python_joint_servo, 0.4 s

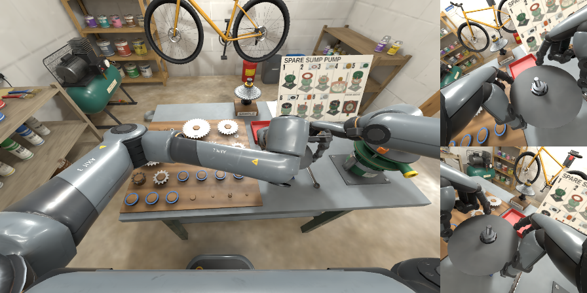R joints 34 116 -48 134 108 -26 20, 469 -290 130, -11 31 -95, 96 26 -3, 57, tips 13 -4 123, 28 95 125, 6 44 71, -13 41 63. L joints 71 16 -74 113 35 -100 113, 447 -173 133, 0 -20 -98, -99 -12 3, 55, tips 14 2 124, 28 -94 125, 6 -44 71, -13 -40 63. Torso joints 637. Base. Head 0 50. Camera 127 0 547, 64 0 -77, 0 -100 0
right.servo_j([0.596, 2.017, -0.833, 2.340, 1.878, -0.456, 0.353])
right.gripper.move(0.057)
right.move_thumb(0.013, -0.004, 0.123)
right.move_index(0.028, 0.095, 0.125)
right.move_middle(0.006, 0.044, 0.071)
right.move_ring(-0.013, 0.041, 0.063)
left.servo_j([1.241, 0.283, -1.286, 1.964, 0.616, -1.746, 1.970])
left.gripper.move(0.055)
left.move_thumb(0.014, 0.002, 0.124)
left.move_index(0.028, -0.094, 0.125)
left.move_middle(0.006, -0.044, 0.071)
left.move_ring(-0.013, -0.040, 0.063)
torso.move(0.637)
base.move(0.000, 0.000, 0.000)
head.move(-0.001, 0.880)

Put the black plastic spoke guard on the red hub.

right.servo_j([0.590, 2.017, -0.829, 2.349, 1.850, -0.459, 0.380])
right.gripper.move(0.041)
right.move_thumb(0.017, 0.001, 0.124)
right.move_index(0.028, 0.093, 0.125)
right.move_middle(0.006, 0.043, 0.072)
left.servo_j([1.242, 0.276, -1.286, 1.957, 0.620, -1.747, 1.971])
left.gripper.move(0.052)
left.move_thumb(0.017, 0.001, 0.124)
left.move_middle(0.006, -0.044, 0.072)
left.move_ring(-0.013, -0.040, 0.064)
head.move(-0.003, 0.880)
